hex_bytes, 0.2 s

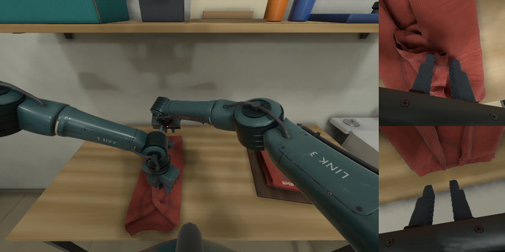R -92 428 518, -1 86 50, -100 -1 0, 23. L -89 481 266, -1 100 1, 87 1 -49, 23. Base. Head 0 38. Camera 1320, 0 62 79, 100 0 0

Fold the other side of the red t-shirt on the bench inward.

800800800800800800C9A8017E9800800800800DA0800800800800800
